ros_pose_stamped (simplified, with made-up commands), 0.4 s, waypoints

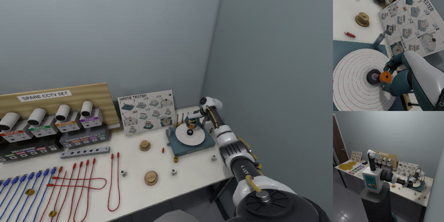R 524 -471 131, 0 0 -100, 77 64 0, 24, tips 15 26 124, 25 65 125, 7 66 125, -10 43 56, -22 42 51. Base. Camera 71 -45 738, 70 -35 -62, -45 -89 0
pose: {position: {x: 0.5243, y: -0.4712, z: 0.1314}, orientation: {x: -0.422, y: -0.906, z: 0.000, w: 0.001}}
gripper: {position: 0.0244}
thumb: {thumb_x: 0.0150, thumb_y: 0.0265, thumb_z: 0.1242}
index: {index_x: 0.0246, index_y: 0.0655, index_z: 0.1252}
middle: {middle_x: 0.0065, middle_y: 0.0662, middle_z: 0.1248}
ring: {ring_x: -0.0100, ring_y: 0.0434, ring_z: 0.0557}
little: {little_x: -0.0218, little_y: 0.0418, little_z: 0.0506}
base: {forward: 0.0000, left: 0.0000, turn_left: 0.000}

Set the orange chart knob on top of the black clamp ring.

pose: {position: {x: 0.5190, y: -0.4651, z: 0.1298}, orientation: {x: -0.426, y: -0.905, z: 0.000, w: -0.002}}
gripper: {position: 0.0097}
thumb: {thumb_x: 0.0160, thumb_y: 0.0376, thumb_z: 0.1215}
index: {index_x: 0.0228, index_y: 0.0601, index_z: 0.1238}
middle: {middle_x: 0.0063, middle_y: 0.0617, middle_z: 0.1234}
ring: {ring_x: -0.0102, ring_y: 0.0437, ring_z: 0.0556}
little: {little_x: -0.0214, little_y: 0.0418, little_z: 0.0505}
base: {forward: -0.0001, left: 0.0000, turn_left: 0.000}
